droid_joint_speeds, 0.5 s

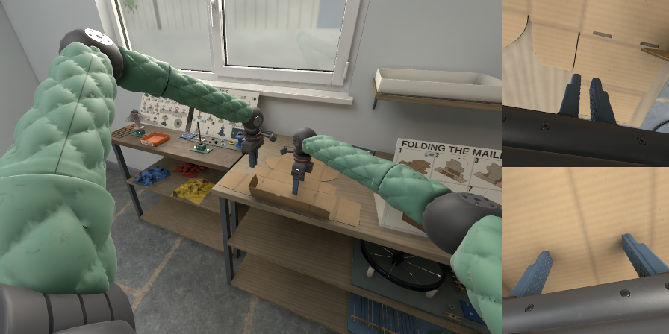R joints 83 -12 -90 50 -97 86 143, 861 335 775, 0 0 -100, 99 16 0, 94. L joints -52 128 29 92 112 -58 -59, 809 532 836, 6 1 -100, -99 -14 -6, 14. Torso joints 543. Base. Camera 135 59 1325, 69 50 -52, 58 -81 0

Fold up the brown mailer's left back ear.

[0.00, 0.01, 0.00, 0.01, 0.00, 0.00, 0.01, 0.15, -0.36, 0.11, 0.13, -0.43, 0.19, -0.04, -0.34, 0.88, 0.000, 0.000, 0.000, 0.000]
